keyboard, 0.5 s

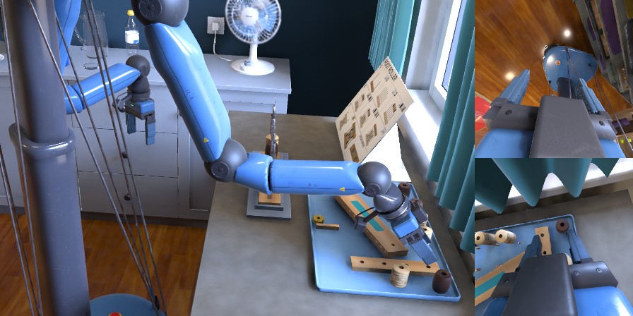R 454 735 985, 65 76 -3, -6 1 -100, 54. L -273 767 1575, 0 100 0, 68 0 -73, 94. Base. Camera 832, 2 47 88, 100 -4 0

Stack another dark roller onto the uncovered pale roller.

R> d20 f6 s23
